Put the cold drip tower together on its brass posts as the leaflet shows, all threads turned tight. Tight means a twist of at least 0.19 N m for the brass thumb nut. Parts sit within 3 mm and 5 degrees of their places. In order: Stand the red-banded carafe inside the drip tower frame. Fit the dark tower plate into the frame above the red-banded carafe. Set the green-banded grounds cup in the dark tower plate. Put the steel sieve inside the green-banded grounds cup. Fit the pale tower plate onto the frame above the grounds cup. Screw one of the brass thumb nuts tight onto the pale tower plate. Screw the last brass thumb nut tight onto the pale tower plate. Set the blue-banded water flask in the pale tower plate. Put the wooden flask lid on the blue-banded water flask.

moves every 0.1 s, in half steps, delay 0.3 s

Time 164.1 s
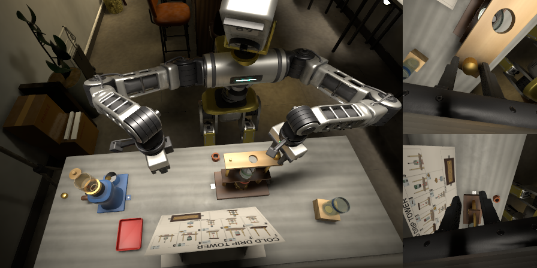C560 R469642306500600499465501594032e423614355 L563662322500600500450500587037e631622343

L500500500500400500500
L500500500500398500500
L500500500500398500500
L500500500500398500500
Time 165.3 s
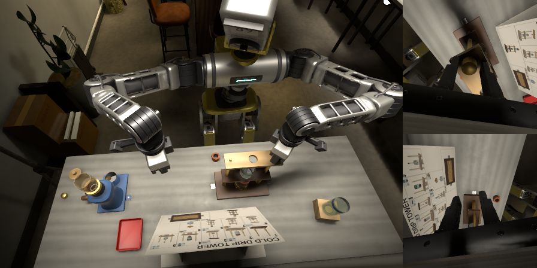C560 R469642306500600499465501594032e423614355 L563662322500600501457501410037e631613345

L500500500500398500500
L500500500500398500500
L500500500500398500500
L500500500500398500500
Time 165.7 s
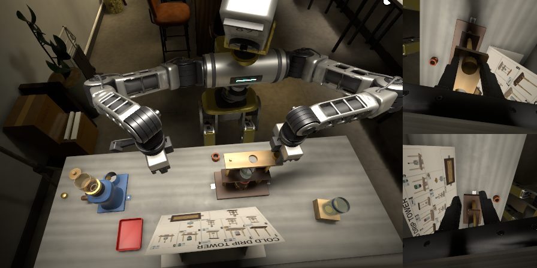C560 R469642306500600499465501594032e423614355 L563662322500600500532500405037e631609347

L498500500500398500500e498478509
L498500500500398500500
L500498500498398500500
L500500500498398500500
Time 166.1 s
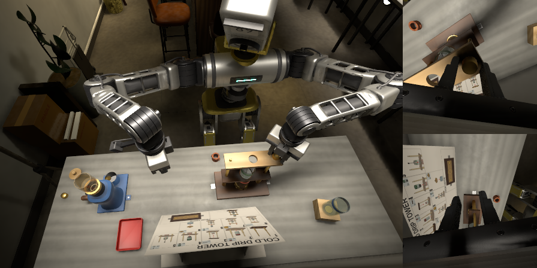C560 R469642306500600499465501594032e423614355 L563662322500600501589500454037e630606348

L502500500500398500500
L500500500500398500500e494476510
L500500500500398500500
L500500500500398500500
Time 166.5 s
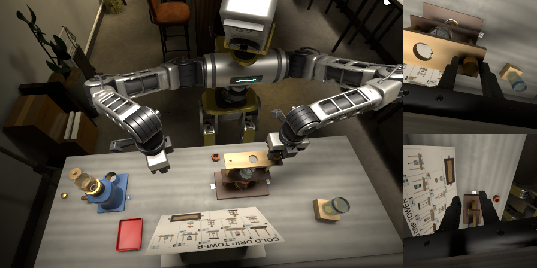C560 R469642306500600499465501594032e423614355 L563662322500600500596500528037e630602350

L500500500500398500500
L500500500500398500500
L500500500500412500500e490474510
L500500500500430500500
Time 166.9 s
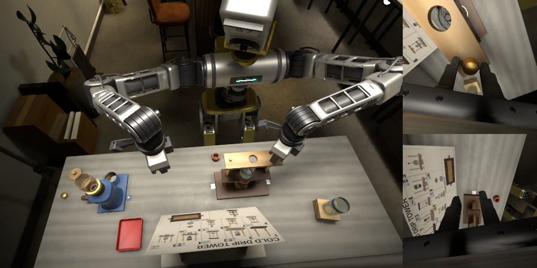C560 R469642306500600499465501594032e423614355 L563662322500600500549500587037e628597352

L500500500500456500500
hold
hold
L500500500500500500463
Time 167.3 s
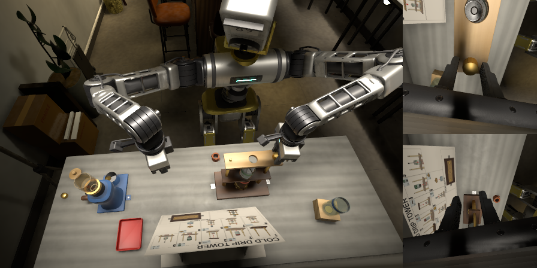C560 R469642306500600499465501594032e423614355 L563662322500600500498500600037e626592354

hold
hold
hold
L500500498498502500500
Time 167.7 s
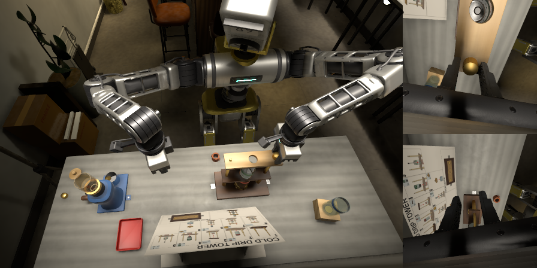C560 R469642307500600499465501594032e423614355 L563662322500600500497500600025e626592354

L500500498498522500500
L500500498500548500500
L500500498500572500500
L500500498500590500500
L500500498500600500500
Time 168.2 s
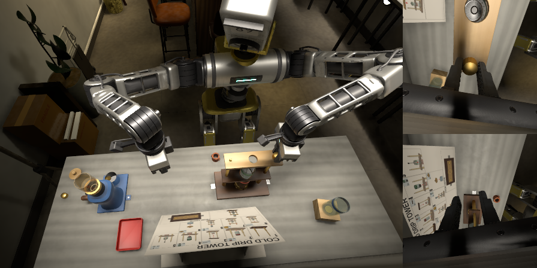C560 R469642306500600499465501594032e423614355 L563662322500600500514500599025e627594353

L500500498500604500500
L500500498500604500500
L500500498500604500500e505518493
L500500498500602500500
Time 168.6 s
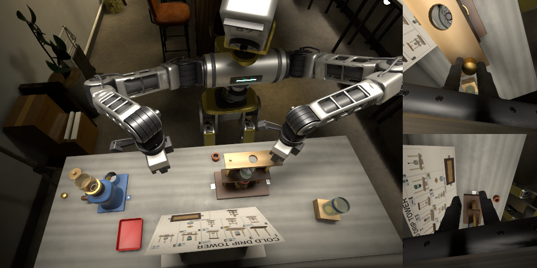C560 R469642307500600499465501594032e423614355 L563662322500600500576500565025e629599351

L500500498502602500500
L500500498502604500500
L500500498500604500500
L500500498500604500500e501514494
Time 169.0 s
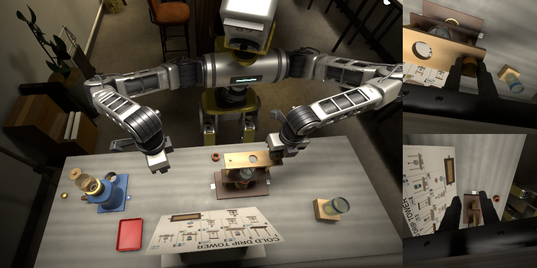C560 R469642306500600499465501594032e423614355 L564662322500600500600500494025e630603349

L498500498500604500500
L498500498500602500500
L498500498500602500500
L498500498500604500500
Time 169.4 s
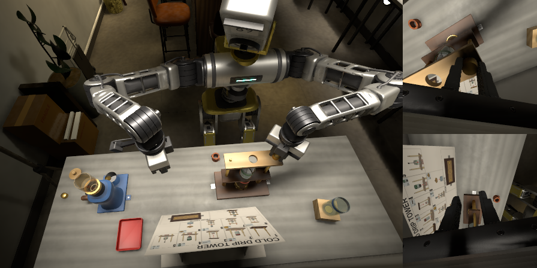C560 R469642306500600499465501594032e423614355 L564662322500600501567500426025e631607348

L498500498500604502500
L498500498500604502500e502512498
L498500498500604500500
L498500498500604500500
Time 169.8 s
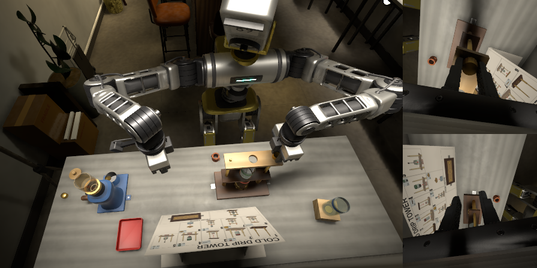C560 R469642306500600499465501594032e423614355 L564662322501600500497500400025e631612346

L498500498500604500500
L498500498500602500500
L498500498500602500500
L498500498502604500500e499510496
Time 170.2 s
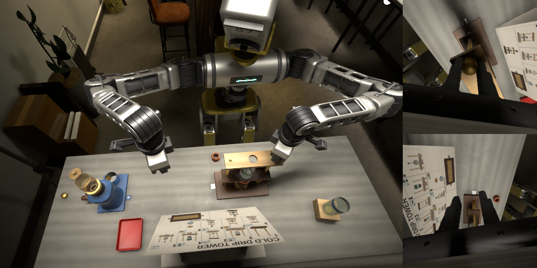C560 R469642306500600499465501594032e423614355 L564662322500600500428500430025e631615345

L498500500502604500500
L498500500500604500500
L498500500500604500500
L498500500500604500500
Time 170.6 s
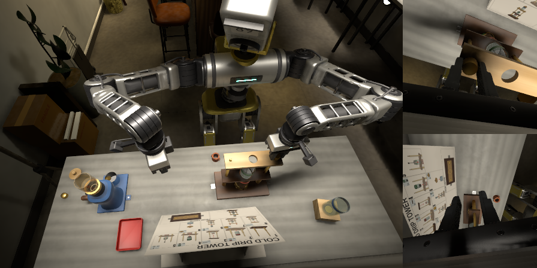C560 R469642306500600499465501594032e423614355 L564662322500600500400500499026e631618344

L500500500500604500500e500508498
L500500500500592500500
L500500500500574498500
L500500500500544498500
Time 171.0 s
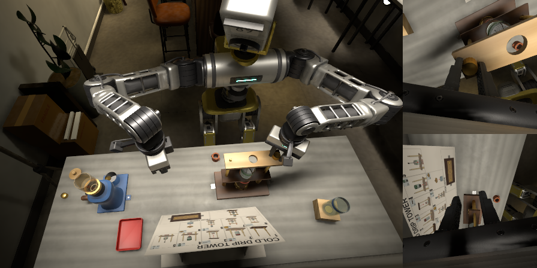C560 R469642306500600499465501594032e423614355 L563662322499600500427500568026e631621344

L500500500500518500500
hold
hold
L500500500500500500515
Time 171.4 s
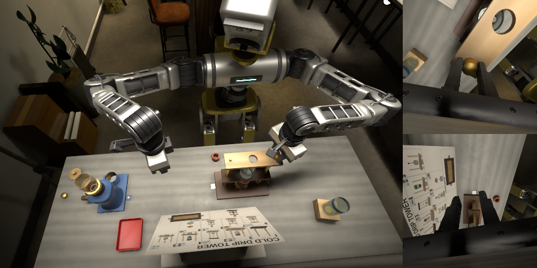C560 R469642306500600499465501594032e423614355 L563662322500600500455500590025e630622343

hold
hold
hold
hold
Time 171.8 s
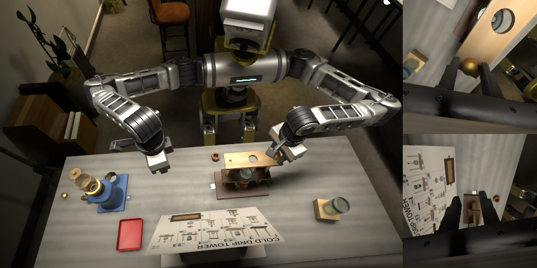C560 R469642306500600499465501594032e423614355 L563662322500600500456500590040e631622343

L500486500
L500468500
L502460502
L507462503
L524472505500494498500
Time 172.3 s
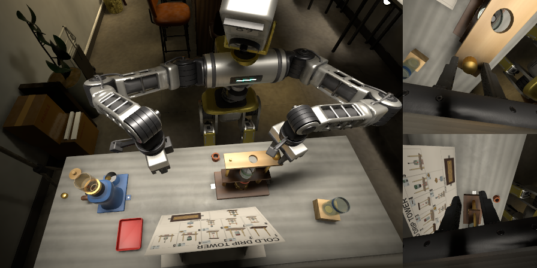C560 R469642306500600499465501594032e423614355 L563659322500600500456500590040e630620343

L547486508500486498500
L575502505497470497500
L596514499494450493500e565496553
L605524490492438492500e566486563
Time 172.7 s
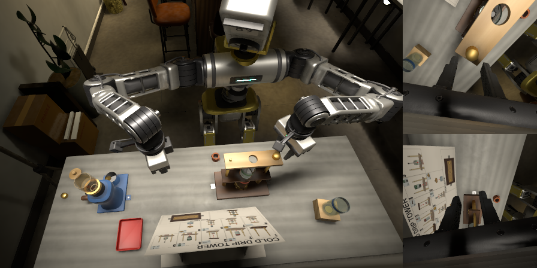C560 R469642306500600499465501594032e423614355 L569653323501600500451501587040e634618346

L603526485490434492500e557494561
L604528480490434492500
L603530476488434492500
L603530474487434495500
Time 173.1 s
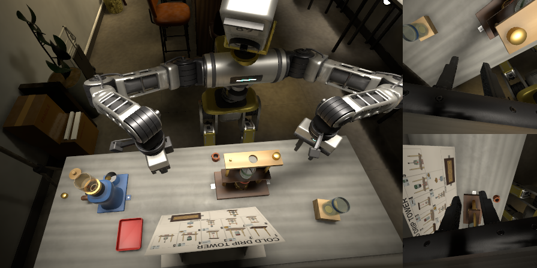C560 R469642306500600499465501594032e423614355 L590657321507600495419508559040e648617359

L600530473485434495500
L600532471483434496500
L600532471481434496500
L600532471479436499500
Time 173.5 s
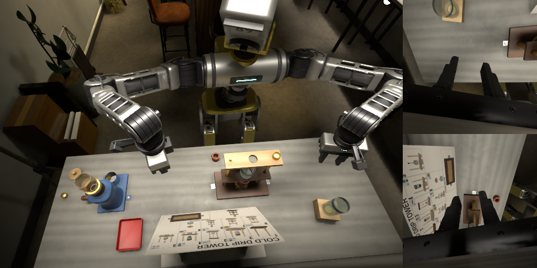C560 R469642306500600499465501594032e423614355 L613664316514599491402515511040e657622369

L600530471478436501500
L600530471476436501500
L600532473476438503500
L595530476478446503500
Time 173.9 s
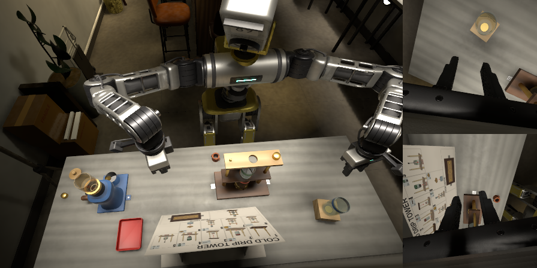C560 R469642306500600499465501594032e423614355 L635671310521597485409514461040e661627378

L588526482482458502500
L569520488488474503500
L546512496494488501500
L522506499
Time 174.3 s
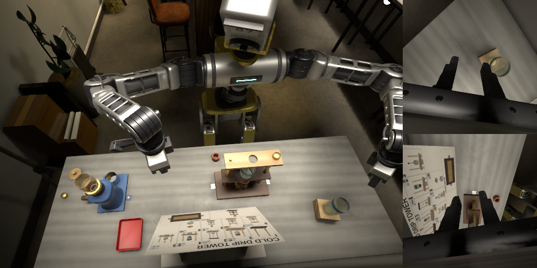C560 R469642306500600499465501594032e423614355 L658678304526594480434502424040e664630384

L508502500
hold
hold
hold
